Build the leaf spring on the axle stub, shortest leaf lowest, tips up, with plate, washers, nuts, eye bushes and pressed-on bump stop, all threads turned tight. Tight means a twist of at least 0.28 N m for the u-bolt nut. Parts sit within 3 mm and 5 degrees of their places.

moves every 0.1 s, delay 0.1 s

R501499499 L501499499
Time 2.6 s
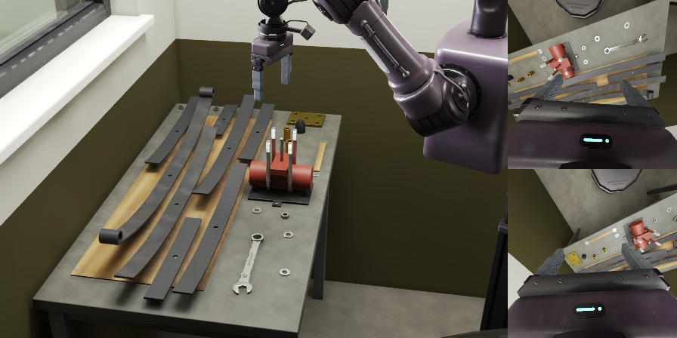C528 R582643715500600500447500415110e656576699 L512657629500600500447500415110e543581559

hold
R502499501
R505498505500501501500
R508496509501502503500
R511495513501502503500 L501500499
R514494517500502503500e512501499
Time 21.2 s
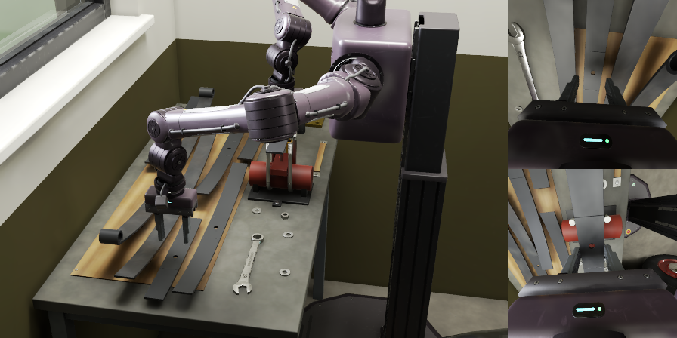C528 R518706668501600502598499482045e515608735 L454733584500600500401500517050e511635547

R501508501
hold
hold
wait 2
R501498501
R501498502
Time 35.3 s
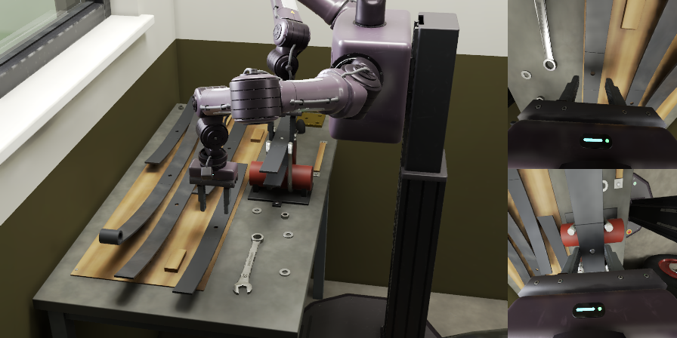C528 R519710670500600500598500481045e515610738 L476732615500600501402500518050e504630555

hold
hold
R501508501
R501519501e493508494
R501522501e492510492
R501519500e492511494
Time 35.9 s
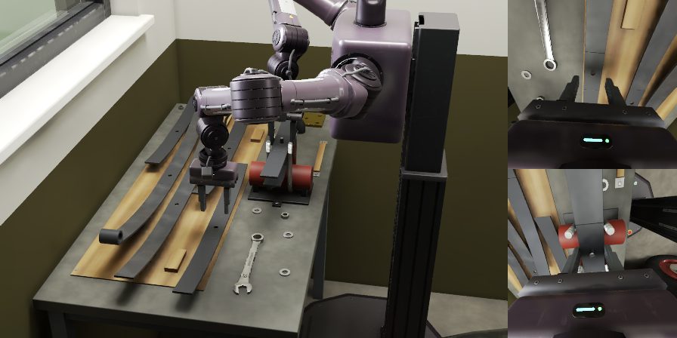C528 R519714670500600500598500482045e513612737 L476732615500600501402500518050e504630555

R501514501e494510496
R502511501500500500511e496506497
hold
hold
R501500501
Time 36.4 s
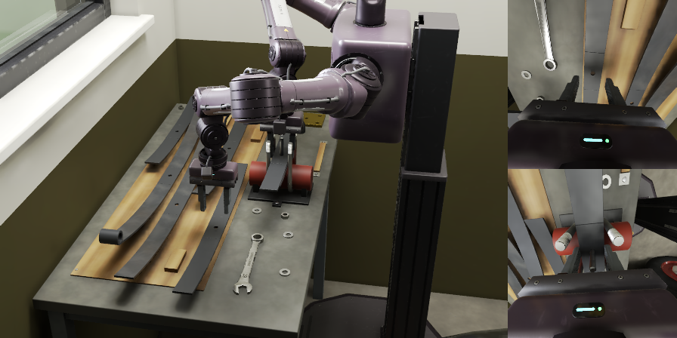C528 R519722670501600500598499481045e511616734 L476732615500600501402500518050e504630555

R501500501
hold
hold
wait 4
R502486501
R501472501
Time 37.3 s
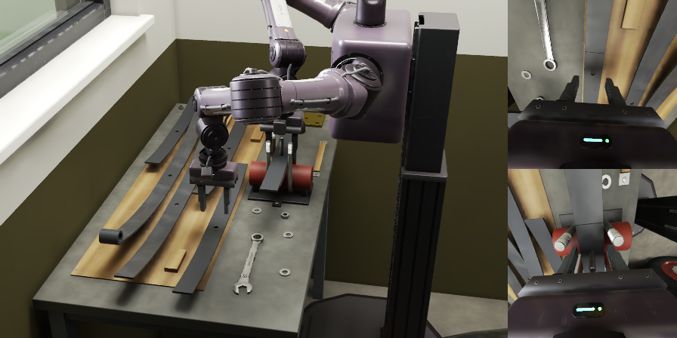C528 R519722670501600500598499481056e511616734 L476732615500600501402500518050e504630555

R501461502
R499456504500500500495
R489464516e522483524
R477477529500500500494e522490530
R470491536e518500530
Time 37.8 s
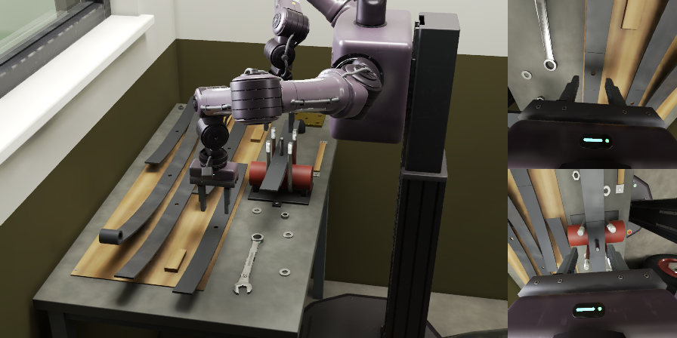C528 R515703675500600500598500482056e519607743 L476732615500600501402500518050e504630555

R467502539e513506526
R467509539e510508521
R468511537
R468513536
R468514537
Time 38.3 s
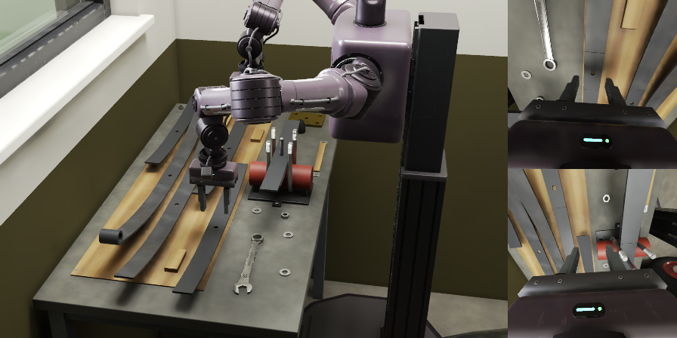C528 R496705695501600499598499481050e526609757 L476732615500600501402500518050e504630555

R468514537
R468513537e500507506
R468513537e498506502
R468513536
R468514536
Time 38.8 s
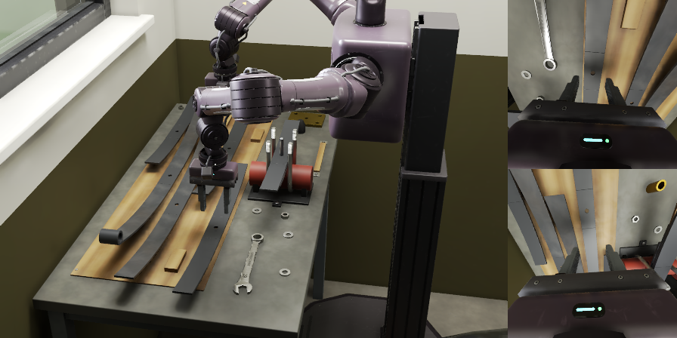C528 R477713715501600500598499481050e527614762 L476732615500600500402500518050e504630555

R468513536
R468513536e489518499
R468513536e487520497
R469514536e486522496
R469514536e484520491
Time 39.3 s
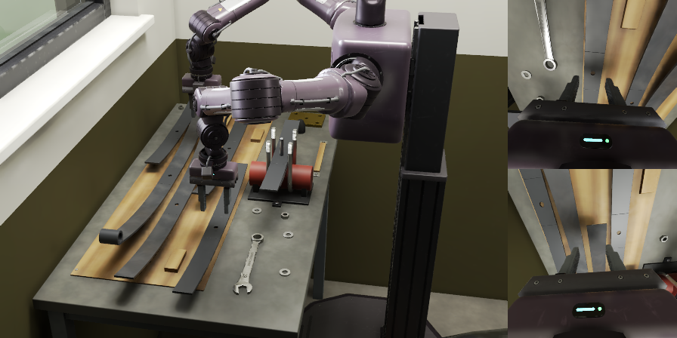C528 R458721734501600499598499481050e523622762 L476732616500600500402500518050e504630555

R469515536501499501500e482519486
R469514536e479526483
R471514535e478528479
R474515533e477528472
R478511527e479528467
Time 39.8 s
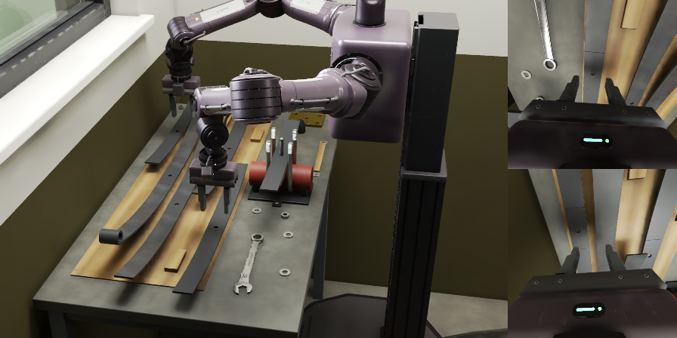C528 R441730754501600500598499482050e514635755 L476732616500600500402500518050e504630555

R485507519e482528471
R493502509e489520480
Re496508490
hold
R503499500
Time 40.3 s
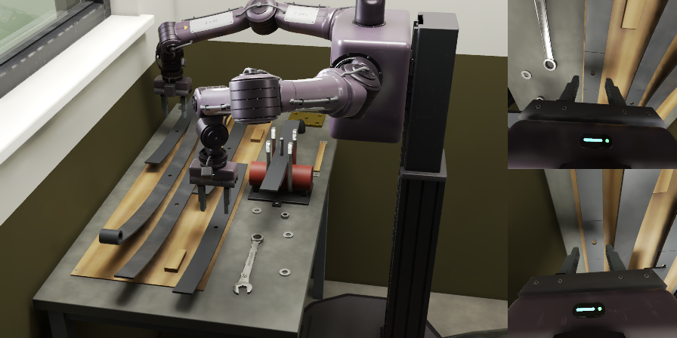C528 R435733760500600500598500483050e507644745 L476732615500600500402500518050e504630554

hold
hold
hold
R504499498
L501499500
hold
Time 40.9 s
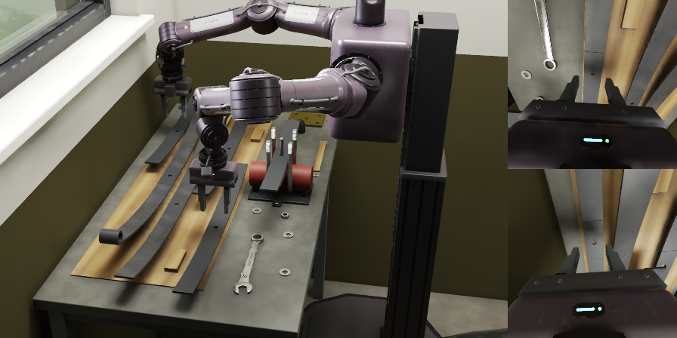C528 R435733760500600500598500482050e508644746 L476732615500600500402500518050e504630555

R503500500
hold
R503505499
R504515496
R504522495
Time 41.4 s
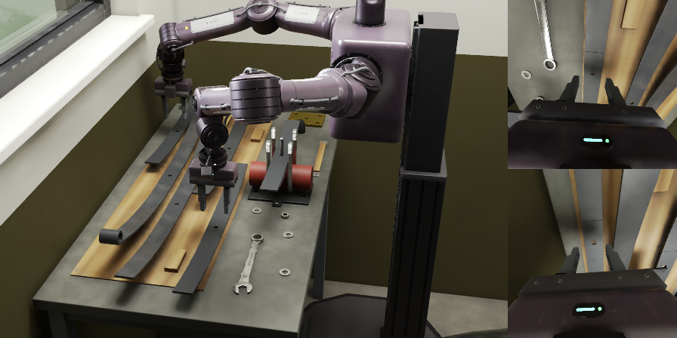C528 R435735760500600500598500482050e508644746 L476732615500600500402500518050e504630555

R504524497
R503521499
R503516500
R502509500
hold
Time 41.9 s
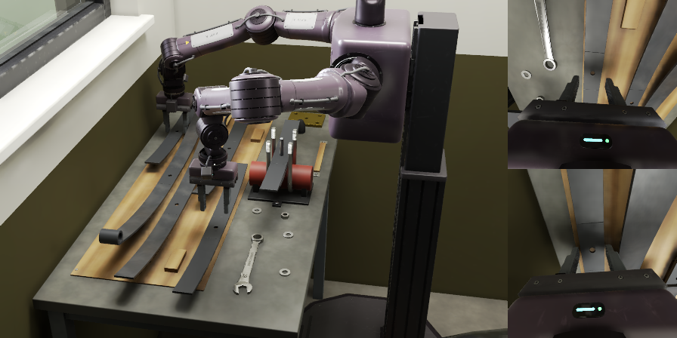C528 R435746759500600500598500482050e507652744 L476732615500600500402500518050e504630555

hold
hold
R504499500500501500460
R503499499500501500460
R503499499500500500460
hold
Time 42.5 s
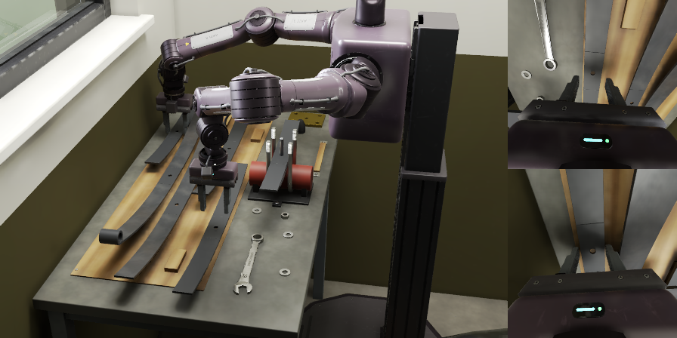C528 R435746759500600500598500482050e507652743 L476732615500600500402500518050e504630555

hold
R503499500500500500460
R503499500500500500490
R503499500500500500490
R503499500500500500490
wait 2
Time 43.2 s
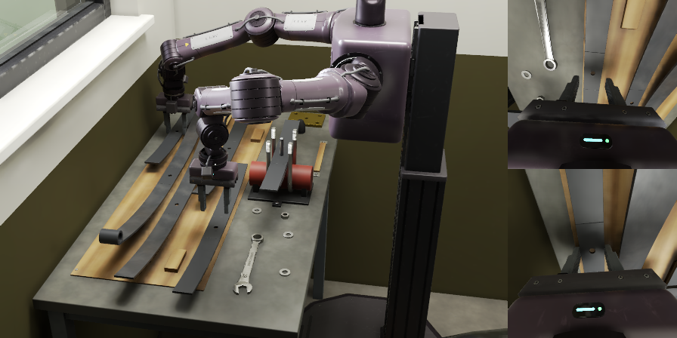C528 R435746759500600500598500482045e506653743 L476732615500600500402500518050e504630555

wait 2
R503487500 L491490502
R503475500 L480480505
R501464497 L472471507
R502456492 L469468507
R503450486 L473472505
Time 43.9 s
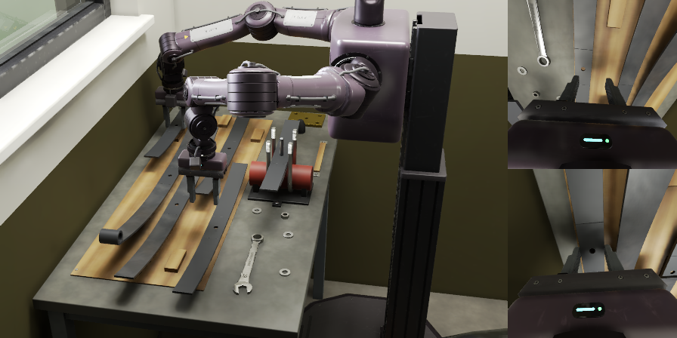C528 R435739758501600500598499482045e507647745 L468724617500600500402500518050e503627557

R505447480 L481479503
R511450474 L491489501
R518454469e512470510 L498496500
R526462465e516470513 Le497497506
R532470462e518472513
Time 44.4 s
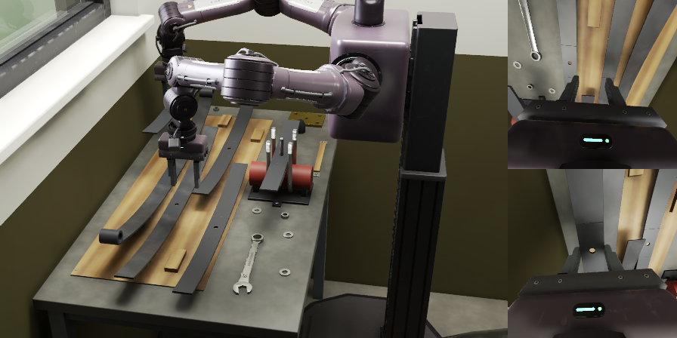C528 R439715747500600501598500482045e512630751 L458715619500600500402500518050e501623561

R536480461e518475511
R538487461e515482509
R540491461e512488508
R540493461e511487504
R540494461e509488502
